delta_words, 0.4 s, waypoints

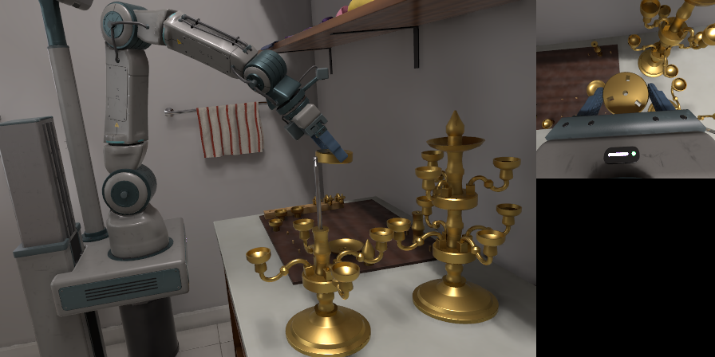R 126 172 901, 59 81 7, 16 -3 -99, 79. Base. Camera 479, -2 23 97, 100 10 0

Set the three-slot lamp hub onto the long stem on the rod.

R left 41 up 76 near 134 tipaway 1 cw 16 tipright 5 close 10 B500500500
